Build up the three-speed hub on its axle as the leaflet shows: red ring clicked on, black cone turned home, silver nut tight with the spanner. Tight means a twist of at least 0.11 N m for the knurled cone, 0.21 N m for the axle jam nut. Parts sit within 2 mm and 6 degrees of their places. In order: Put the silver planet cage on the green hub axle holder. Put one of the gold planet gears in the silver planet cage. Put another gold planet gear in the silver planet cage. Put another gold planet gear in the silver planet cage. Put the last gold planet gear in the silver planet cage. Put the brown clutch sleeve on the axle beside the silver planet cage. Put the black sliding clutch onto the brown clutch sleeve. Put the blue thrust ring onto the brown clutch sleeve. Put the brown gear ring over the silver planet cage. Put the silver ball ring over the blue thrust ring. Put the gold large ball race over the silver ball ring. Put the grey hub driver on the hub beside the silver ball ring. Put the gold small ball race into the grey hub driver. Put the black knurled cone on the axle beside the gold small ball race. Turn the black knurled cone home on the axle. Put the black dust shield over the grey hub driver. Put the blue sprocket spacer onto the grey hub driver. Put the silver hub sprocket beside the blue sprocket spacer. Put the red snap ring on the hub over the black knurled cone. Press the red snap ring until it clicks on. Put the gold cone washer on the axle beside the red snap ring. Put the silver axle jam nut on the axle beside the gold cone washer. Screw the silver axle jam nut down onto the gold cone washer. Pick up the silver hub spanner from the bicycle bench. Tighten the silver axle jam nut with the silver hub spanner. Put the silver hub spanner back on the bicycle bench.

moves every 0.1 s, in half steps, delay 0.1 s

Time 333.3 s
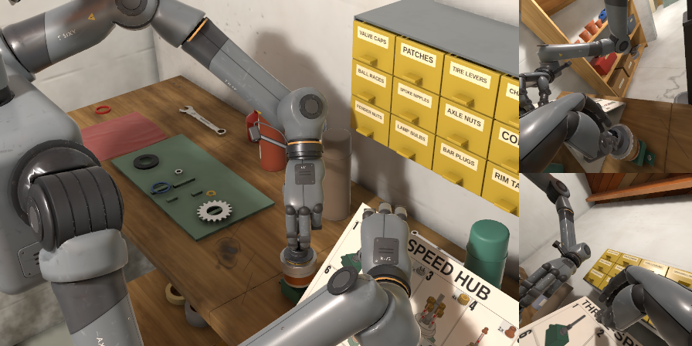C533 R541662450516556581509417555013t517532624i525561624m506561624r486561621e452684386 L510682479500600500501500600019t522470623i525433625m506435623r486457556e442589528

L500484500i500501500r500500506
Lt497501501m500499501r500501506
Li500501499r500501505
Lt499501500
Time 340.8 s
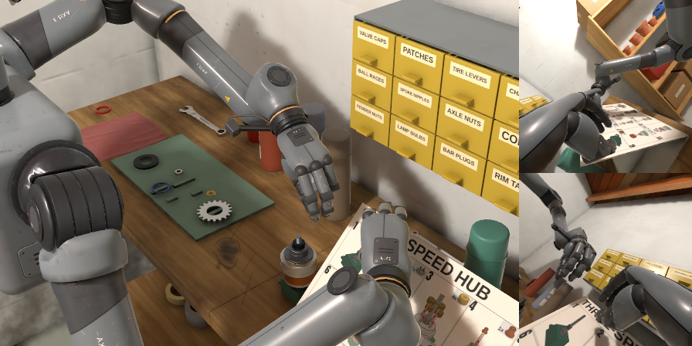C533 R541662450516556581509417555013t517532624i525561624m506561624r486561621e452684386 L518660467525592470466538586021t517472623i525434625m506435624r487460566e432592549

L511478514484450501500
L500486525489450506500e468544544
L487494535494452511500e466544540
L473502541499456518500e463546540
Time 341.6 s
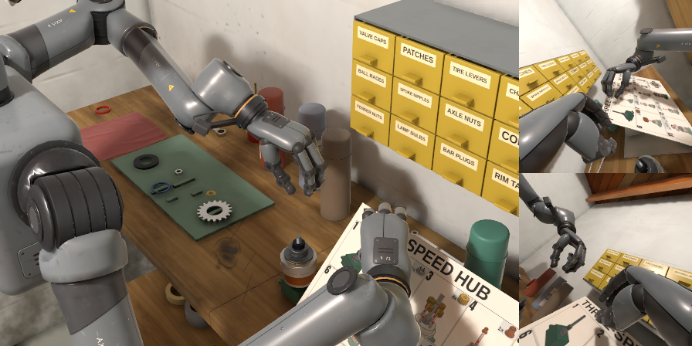C533 R541661450516556581509417555013t517532624i525561624m506561624r486561621e452685386 L510658481523596483415528544021t517472623i525434625m506435624r487460566e418609566

L432518537514486525500e468520521
L436514530513488524500e476520516
L443512526513492521500e480514511
L455510520510496516500e483510509
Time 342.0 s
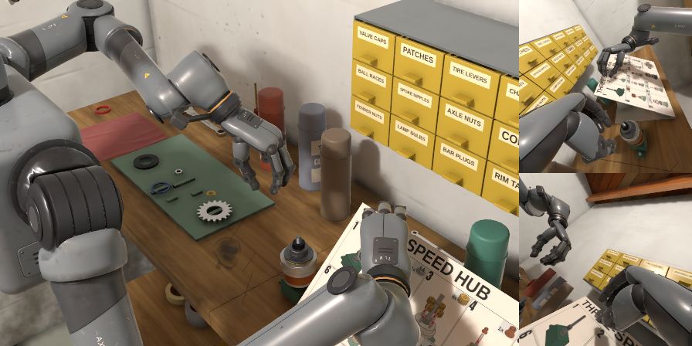C533 R541662450516556581509417555013t517532624i525561624m506561624r486561621e452684386 L495662489507600495407509536021t517472623i525434625m506435624r487460566e411615571

L469506514509498511500e490508504
L483504509504498507500
hold
L497500500501500501500
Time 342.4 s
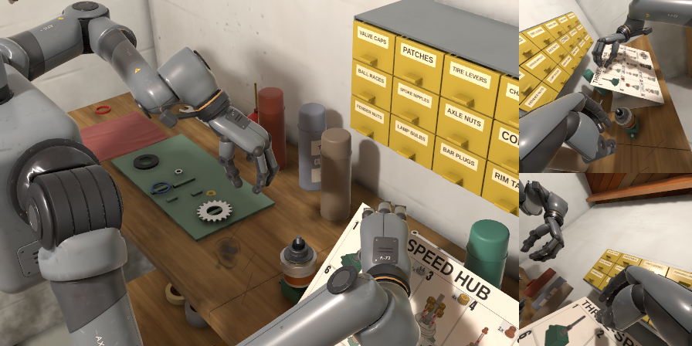C533 R541661450516556581509417556013t517532624i525561624m506561624r486561621e452684386 L489663493500600500406501535021t517472623i525434625m506435624r487460566e408617572

L500500500
hold
hold
Lt499504501i500494501m500503498
Lt499517503i502481503m500515486
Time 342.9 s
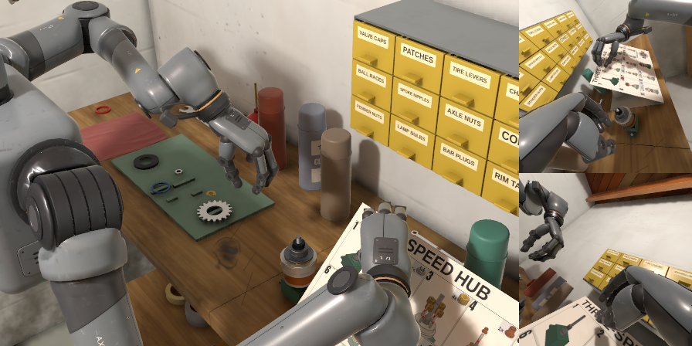C533 R541662450516556581509417556013t517532624i525561624m506561624r486561621e452684386 L489664493500600500406500535021t517472623i525434625m506435624r487460566e408617572

Lt500530501i503472501m500522468
Lt500535498i503467498m500518461
Lt500526496m500508469
Lm500500482
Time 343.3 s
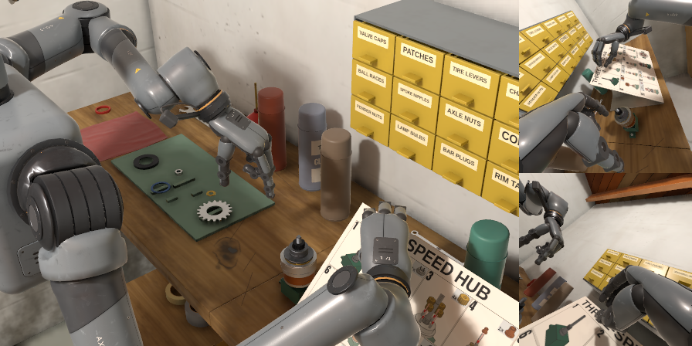C533 R541662450516556581509417556013t517532624i525561624m506561624r486561621e452684386 L489663493500600500406500535058t517503624i528401626m506457588r487460566e408617572

Lt500506498m500499491
hold
hold
hold
hold
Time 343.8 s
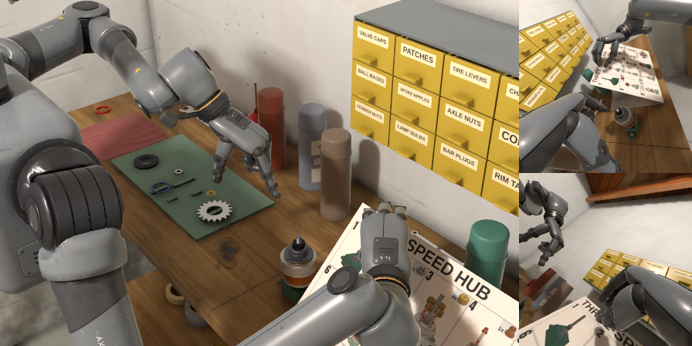C533 R541661450516556581509417556013t517532624i525561624m506561624r486561621e452684386 L489663493500600500406500535070t516513622i529396624m506456575r487460566e408617572

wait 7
L490504513t501490502i500503501
L477510531t500484502i499509501
L463518554t500483498i499512501
L451524572t500490498i499510500
L444528582t500496497
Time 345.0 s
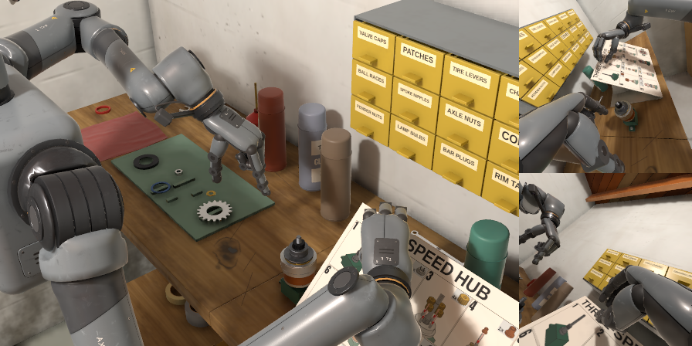C533 R541662450516556581509417555013t517532624i525561624m506561624r486561621e452684386 L485666499500600500406500535052t517499623i528405627m506456575r487460566e400617576

L445526581i500503496
L456522564t500495499i500499500m500500499
L470516544t500500499i500500499
L477512534t500498500i500502500
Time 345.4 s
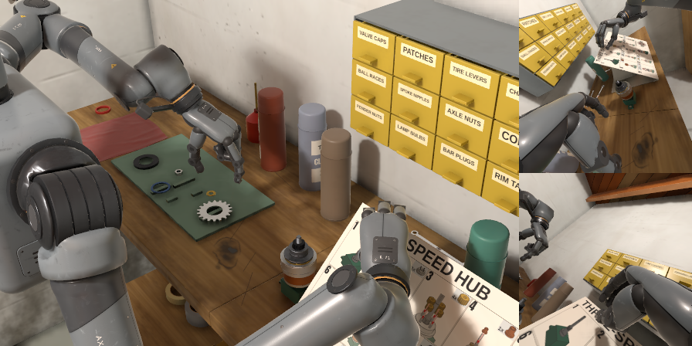C533 R540661450516556581509417556013t517532624i525561624m506561624r486561621e452684386 L473671516500600500406501535044t517494621i527411624m506456575r487460566e379616580

L479512533t500495500i499510499m500500498r500500499e458522497
L476512538t500501500i500502499m500500501r500500501e449572492
L468516550t500497500i500504501m500500499r500500499e438590483
L462520558t500494499i499505500m500500497r500500497e433560479
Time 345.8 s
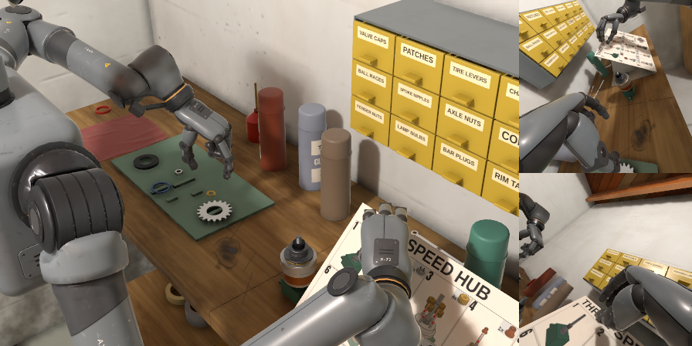C533 R541662450516556581509417555013t517532624i525561624m506561624r486561621e452685386 L469674524500600500406500535037t517490620i527417624m506456574r487460566e368622579

L458524562t500491499i499508500r500500497e431508482
L451524572501500501500m500500497r500500497
L446526579i500503500m500500497r500500497
L445528584m500500497
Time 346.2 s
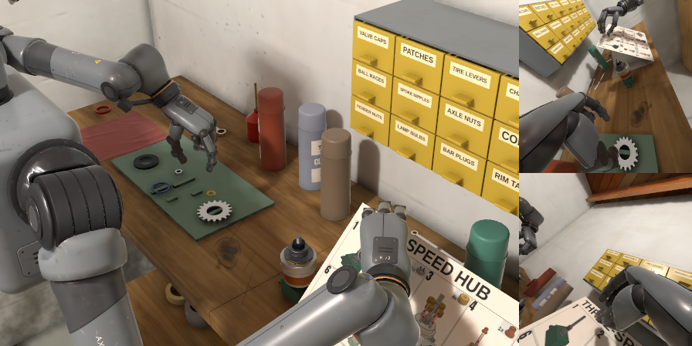C533 R541661450516556581509417556013t517532624i525561624m506561624r486561621e452684386 L459679538500600500406500535028t517484619i526422624m506456571r487460563e352625575

L444528585t500499500i500501500m500500497r500500497
L444528585i500502500m500500497r500500497
L444528585t500498500m500500497
L445528586i500502500m500500497r500499498
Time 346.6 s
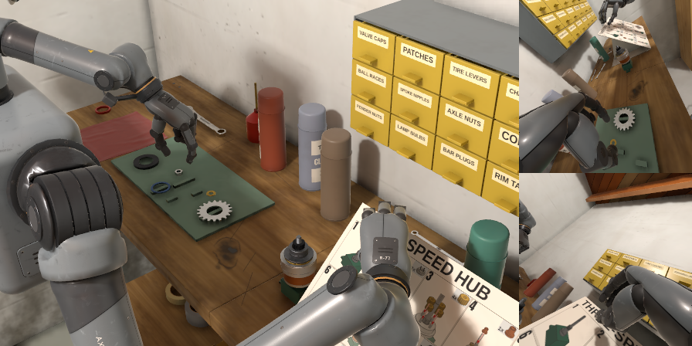C533 R541661450516556581509417555013t517532624i525561624m506561624r486561621e452684386 L447685557500600500406500535026t517482619i526424624m506456567r487460560e340610570

L444528585
L444528585t500498500i500502500m500499498r500499499
L444528585500500503500r500499499
L444528585r500499499
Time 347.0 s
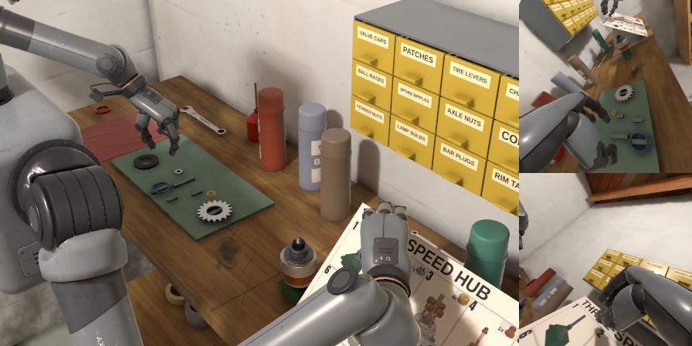C533 R541661450516556581509417555013t517532624i525561624m506561624r486561621e452684386 L436691576500600500406500535023t517480619i526426624m506456564r487459558e337603567

L445528581r500499499
L451530569r500499499
L462530555
L475532537
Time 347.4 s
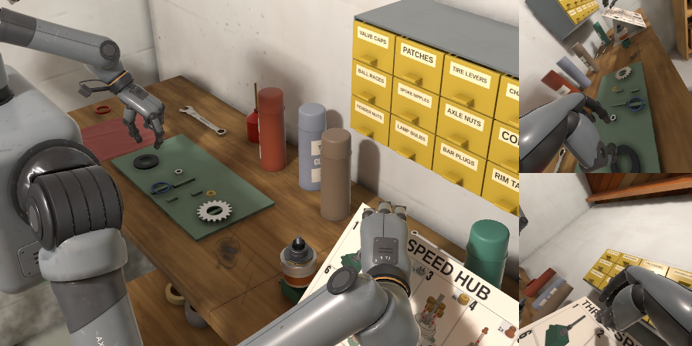C533 R541661450516556581509417556013t517532624i525561624m506561624r486561621e452684386 L424697593500600499406500535022t517479619i526427624m506455563r486458557e336605567

L486534520
L493534510
L499526504
L500512500
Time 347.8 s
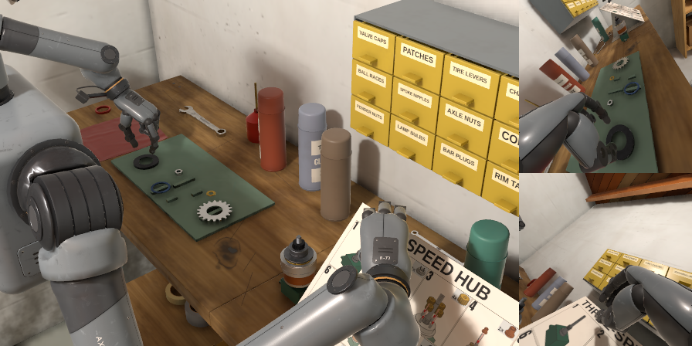C533 R541661450516556581509417556013t517532624i525561624m506561624r486561621e452684386 L420705599499600499406499535022t517479619i526427624m506455563r486457556e337611568

L500502500
hold
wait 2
L500514500
L500528500
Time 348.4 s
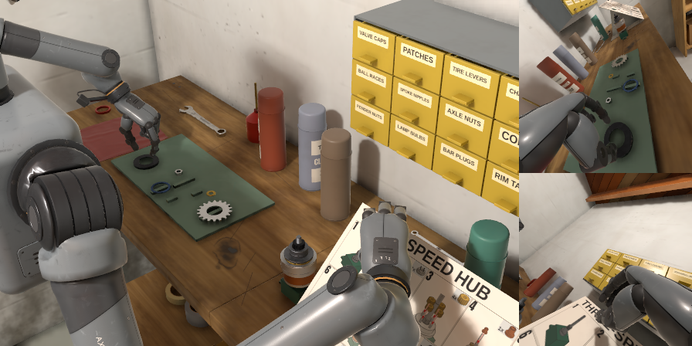C533 R541661450516556581509417556013t517532624i525561624m506561624r486561621e452684386 L420706599499600500406499535022t517479619i526427624m506455563r486457556e337612568

L499530499
L499524501
L500518500
L497520500
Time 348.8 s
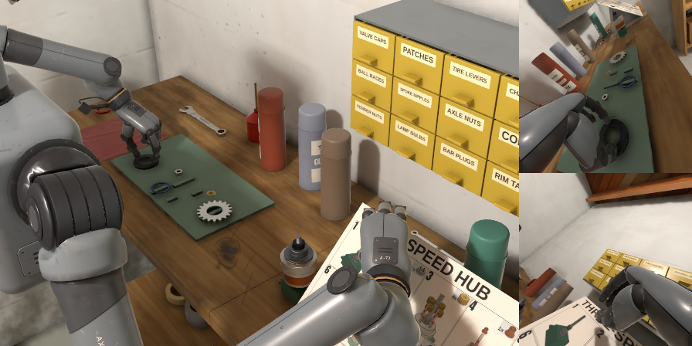C533 R541661450516556581509417556013t517532624i525561624m506561624r486561621e452684386 L421711599500600499406500535021t517479619i526428623m506455563r486457556e337616569

Re500502500 Le506502503
hold
hold
hold
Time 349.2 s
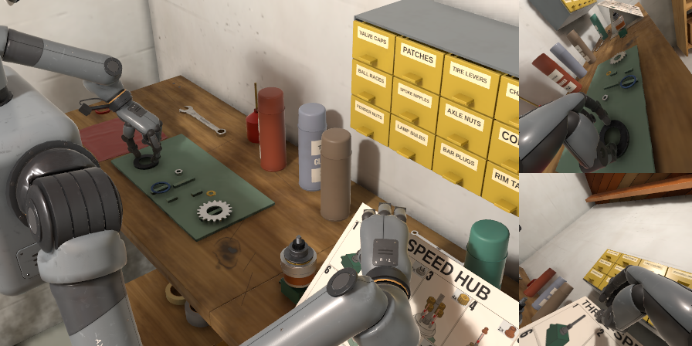C533 R541662450516556581509417555013t517532624i525561624m506561624r486561621e452684386 L421712599501600499406501535020t517479619i526430623m506455563r486457556e338616569

L494500503
L494484503
L497478503501496501500
L499478499501490501500
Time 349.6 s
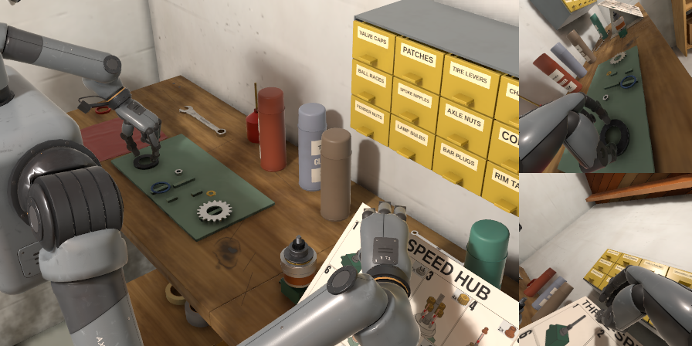C533 R541662451516556581509417556013t517532624i525561624m506561624r486561621e452685386 L420710599500600499406500535021t517479619i526427624m506455563r486457556e338615569

L497486497501478501500
L499494499500470500500
L499498501500466500500
L499500501500464500500
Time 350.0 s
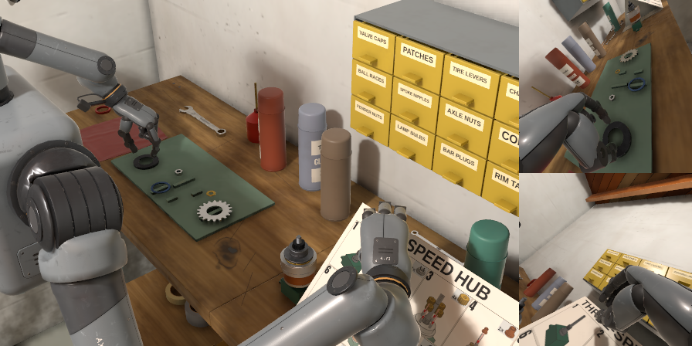C533 R541661450516556581509417555013t517532624i525561624m506561624r486561621e452684386 L420707599499600500402499517021t517479619i526427624m506455563r486457556e336609568

L499500501501466499500
L500498500501466499500
L500496500500466500500
L499498499500468500500
